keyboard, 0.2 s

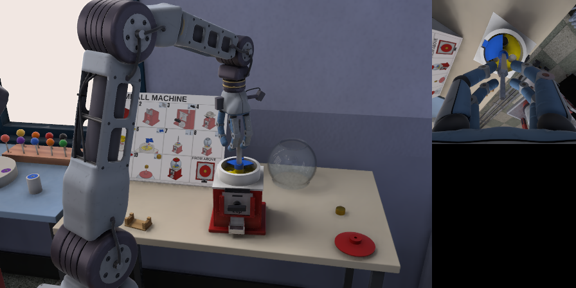R 42 476 1070, 0 100 -1, 44 -1 -90, 22, tips 18 -19 147, 18 19 147, -18 18 146, -18 -18 146. Base. Camera 728, -1 41 91, 100 1 0

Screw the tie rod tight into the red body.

> d5 s5 q22
